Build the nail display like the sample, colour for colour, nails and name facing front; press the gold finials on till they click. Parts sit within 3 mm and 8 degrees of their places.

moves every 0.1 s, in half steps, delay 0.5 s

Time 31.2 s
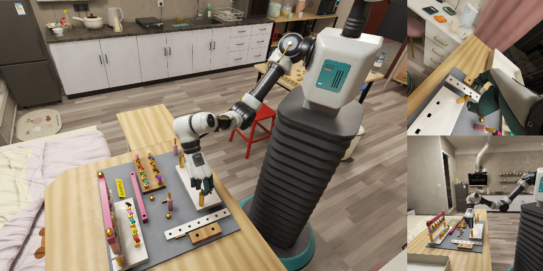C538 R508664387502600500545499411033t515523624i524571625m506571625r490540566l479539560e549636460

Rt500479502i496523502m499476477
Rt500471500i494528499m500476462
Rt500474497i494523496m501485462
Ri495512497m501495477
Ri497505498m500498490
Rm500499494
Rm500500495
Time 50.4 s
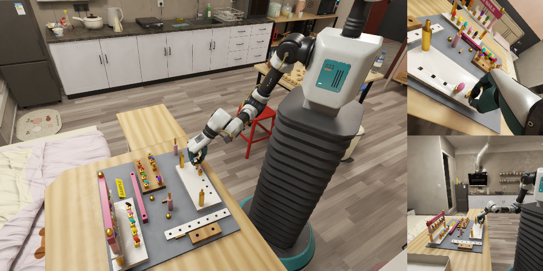C538 R502683435499600499409499458004t515533624i516559626m507545563r490543556l478542551e573652507

R502510499
R502508499
Rt502513496i502485495
hold
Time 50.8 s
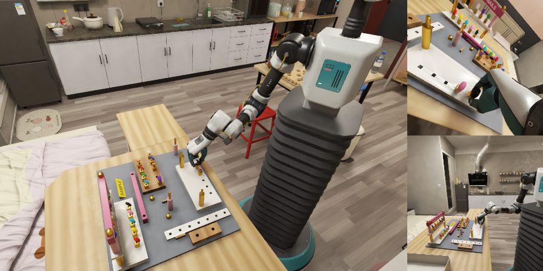C538 R502685434499600499409499458004t515533624i516559626m507545563r490543556l478542551e574652507

hold
Rt501507498i501493498
Rt499500500i501500500
Rt500498500i500502500
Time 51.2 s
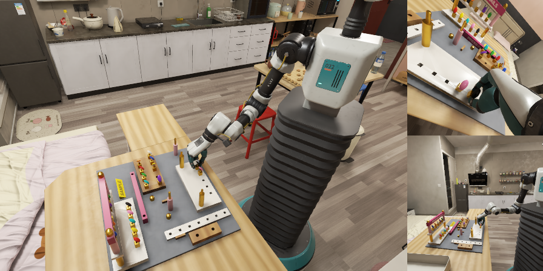C538 R502688434499600499409499458004t515533624i516559626m507545563r490543556l478542551e575652507

Rt500496500i500504500
Rt500491500i499510499m500500502r500499502l500499501
Rm500497504r500497503l500499504
Rt500496500i499506500m500499504r500498506l500499503
Rm499500506r500499504l501498503
